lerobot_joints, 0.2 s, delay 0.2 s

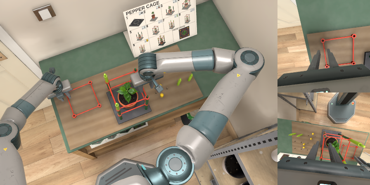R joints 82 74 -91 134 -98 85 69, 417 -373 313, 0 0 -100, 17 99 0, 41. L joints 73 -1 -116 51 92 -60 46, 674 -20 62, 0 0 -100, -16 -99 0, 30. Torso joints 912. Base. Camera 114 -140 1428, 26 -16 -95, -54 -84 0
{"right_j1.pos": 82.4, "right_j2.pos": 74.4, "right_j3.pos": -91.5, "right_j4.pos": 133.7, "right_j5.pos": -97.7, "right_j6.pos": 85.0, "right_j7.pos": 69.5, "right_grip.pos": 32, "left_j1.pos": 73.3, "left_j2.pos": -1.1, "left_j3.pos": -115.8, "left_j4.pos": 50.9, "left_j5.pos": 92.1, "left_j6.pos": -59.7, "left_j7.pos": 46.3, "left_grip.pos": 23, "t1.pos": 912.3, "forward.pos": 0.0, "left.pos": 0.0, "turn_left.pos": 0.0}

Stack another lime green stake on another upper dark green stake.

{"right_j1.pos": 75.4, "right_j2.pos": 83.2, "right_j3.pos": -93.6, "right_j4.pos": 124.2, "right_j5.pos": -102.4, "right_j6.pos": 76.0, "right_j7.pos": 52.5, "right_grip.pos": 32, "left_j1.pos": 73.3, "left_j2.pos": -1.1, "left_j3.pos": -115.8, "left_j4.pos": 50.7, "left_j5.pos": 92.2, "left_j6.pos": -59.7, "left_j7.pos": 46.2, "left_grip.pos": 23, "t1.pos": 912.3, "forward.pos": -0.1, "left.pos": 0.0, "turn_left.pos": 0.0}
